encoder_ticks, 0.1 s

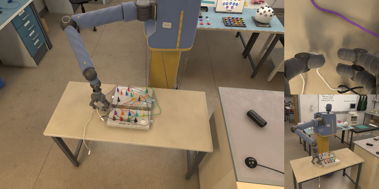R joints 85 77 -110 109 -61 -13 35, 612 -577 18, 12 -1 -99, 10 100 0, 19, tips 0 -23 159, 15 19 160, -15 19 160. Torso joints 728. Base. Camera 1490 -229 1249, -64 -1 -77, -1 100 0
3020,2920,796,3284,1351,1899,2445,19,0,-23,159,15,19,160,-15,19,160,728,0,0,2048

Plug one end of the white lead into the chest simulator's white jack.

3022,2921,797,3286,1348,1900,2446,17,0,-20,158,15,19,160,-15,19,160,728,0,0,2048
